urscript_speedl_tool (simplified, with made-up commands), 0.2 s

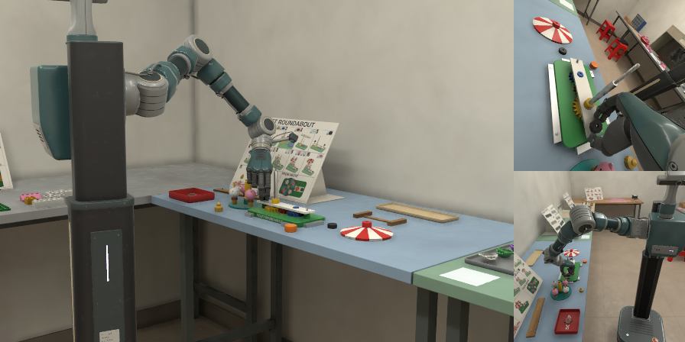R 26 366 1923, 0 100 1, -6 1 -100, 30, tips 15 25 124, 24 70 125, 6 69 125, -10 41 64, -22 40 58. Base. Camera 424, 0 15 99, 100 0 0

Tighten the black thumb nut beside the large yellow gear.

speedl(in_tool([-0.004, -0.002, 0.003, -0.03, -0.03, -0.62]), a=5)
rq_move(175)
set_thumb([0.000, 0.000, 0.000])
set_index([0.000, 0.000, 0.000])
set_middle([0.000, 0.000, 0.000])
set_ring([0.000, 0.000, 0.007])
set_little([0.000, 0.000, 0.000])
set_base([0.000, 0.000, 0.00])
